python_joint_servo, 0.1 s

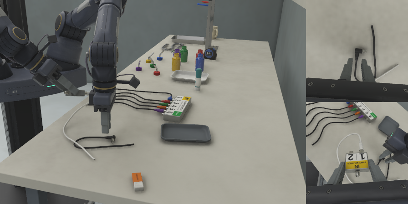R joints -15 38 0 111 56 21 43, 466 36 125, 21 66 -72, 95 3 30, 54. L joints -3 65 18 62 140 -65 86, 608 88 42, 0 0 -100, 81 -59 0, 20. Torso joints 508. Camera 1427 -300 483, -77 52 -37, 56 83 2
right.servo_j([-0.262, 0.670, -0.001, 1.938, 0.983, 0.374, 0.748])
right.gripper.move(0.054)
left.servo_j([-0.046, 1.133, 0.310, 1.078, 2.442, -1.137, 1.496])
left.gripper.move(0.020)
torso.move(0.508)

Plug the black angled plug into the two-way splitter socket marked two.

right.servo_j([-0.260, 0.669, 0.000, 1.938, 0.985, 0.374, 0.746])
right.gripper.move(0.044)
left.servo_j([-0.035, 1.159, 0.305, 1.086, 2.427, -1.097, 1.496])
